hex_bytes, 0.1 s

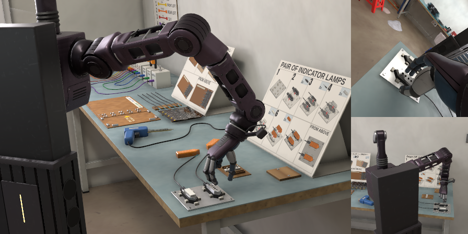R 85 567 1409, 0 100 0, -94 0 -34, 32, tips 12 17 104, 20 61 105, 6 62 105, -8 34 56, -18 33 50. Base. Camera 615, -2 26 96, 100 7 0

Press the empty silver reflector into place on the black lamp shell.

80280381F8008008009AA800800800800800800800800800800800800800800800800800800
